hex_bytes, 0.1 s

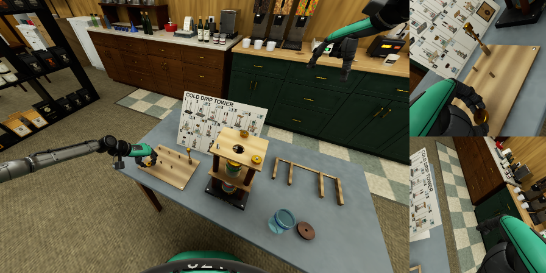R 370 179 455, 12 99 3, -32 1 95, 95, tips 15 -9 124, 24 102 126, 6 102 126, -10 40 66, -21 39 60. L -269 600 400, -1 100 1, -84 0 -55, 21, tips 15 -28 124, 24 -63 125, 6 -64 125, -10 -41 57, -21 -41 52. Base. Head 0 43. Camera 1388, 0 72 70, 100 0 0

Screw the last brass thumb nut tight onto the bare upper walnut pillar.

80080080080080080001380080080080080080080080080080080080080080080085F7B46DE8007F67EDF018008008008008008008008008008057EA7FC7FC7F57F4800800800800800
